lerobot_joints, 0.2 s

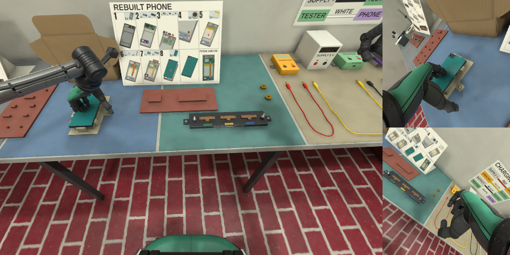R joints 134 95 -103 122 -91 76 -161, 432 -358 291, -1 0 -100, 98 17 -1, 24, tips 17 20 106, 16 73 108, 6 44 74, -10 40 66, -21 39 59. L joints 79 51 -83 90 47 -94 111, 559 328 52, -2 -5 -100, -33 -94 5, 90, tips 15 6 124, 21 -99 126, 4 -100 125, -12 -100 121, -27 -97 106. Torso joints 231. Base. Head 0 45. Camera 138 -1 493, 60 0 -80, 0 -100 0
{"right_j1.pos": 134.1, "right_j2.pos": 95.3, "right_j3.pos": -102.8, "right_j4.pos": 122.3, "right_j5.pos": -91.4, "right_j6.pos": 76.4, "right_j7.pos": -161.4, "right_grip.pos": 25, "right_thumb_x.pos": 17.0, "right_thumb_y.pos": 19.8, "right_thumb_z.pos": 106.3, "right_index_x.pos": 16.4, "right_index_y.pos": 73.4, "right_index_z.pos": 107.7, "right_middle_x.pos": 6.2, "right_middle_y.pos": 43.5, "right_middle_z.pos": 74.2, "right_ring_x.pos": -9.8, "right_ring_y.pos": 40.1, "right_ring_z.pos": 65.9, "right_little_x.pos": -21.1, "right_little_y.pos": 39.0, "right_little_z.pos": 59.3, "left_j1.pos": 79.1, "left_j2.pos": 51.0, "left_j3.pos": -83.3, "left_j4.pos": 90.4, "left_j5.pos": 46.5, "left_j6.pos": -94.3, "left_j7.pos": 111.4, "left_grip.pos": 94, "left_thumb_x.pos": 15.5, "left_thumb_y.pos": 5.8, "left_thumb_z.pos": 123.9, "left_index_x.pos": 21.1, "left_index_y.pos": -98.9, "left_index_z.pos": 125.5, "left_middle_x.pos": 4.3, "left_middle_y.pos": -99.9, "left_middle_z.pos": 124.9, "left_ring_x.pos": -12.4, "left_ring_y.pos": -99.6, "left_ring_z.pos": 121.3, "left_little_x.pos": -27.3, "left_little_y.pos": -97.0, "left_little_z.pos": 106.1, "t1.pos": 230.6, "forward.pos": 0.0, "left.pos": 0.0, "turn_left.pos": 0.0, "pan.pos": 0.0, "tilt.pos": 45.0}

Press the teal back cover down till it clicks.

{"right_j1.pos": 134.0, "right_j2.pos": 94.5, "right_j3.pos": -102.9, "right_j4.pos": 122.0, "right_j5.pos": -91.5, "right_j6.pos": 76.3, "right_j7.pos": -161.0, "right_grip.pos": 25, "right_thumb_x.pos": 17.0, "right_thumb_y.pos": 19.9, "right_thumb_z.pos": 106.3, "right_index_x.pos": 16.5, "right_index_y.pos": 73.9, "right_index_z.pos": 107.7, "right_middle_x.pos": 6.2, "right_middle_y.pos": 43.5, "right_middle_z.pos": 74.3, "right_ring_x.pos": -9.9, "right_ring_y.pos": 40.0, "right_ring_z.pos": 65.6, "right_little_x.pos": -20.8, "right_little_y.pos": 39.0, "right_little_z.pos": 59.3, "left_j1.pos": 77.6, "left_j2.pos": 50.5, "left_j3.pos": -83.5, "left_j4.pos": 88.5, "left_j5.pos": 47.0, "left_j6.pos": -92.0, "left_j7.pos": 111.1, "left_grip.pos": 94, "left_thumb_x.pos": 15.5, "left_thumb_y.pos": 5.7, "left_thumb_z.pos": 123.9, "left_index_x.pos": 21.1, "left_index_y.pos": -98.8, "left_index_z.pos": 125.5, "left_middle_x.pos": 4.3, "left_middle_y.pos": -98.9, "left_middle_z.pos": 125.9, "left_ring_x.pos": -12.4, "left_ring_y.pos": -99.8, "left_ring_z.pos": 121.3, "left_little_x.pos": -27.8, "left_little_y.pos": -99.4, "left_little_z.pos": 104.8, "t1.pos": 230.0, "forward.pos": 0.0, "left.pos": 0.0, "turn_left.pos": 0.0, "pan.pos": 0.0, "tilt.pos": 44.9}
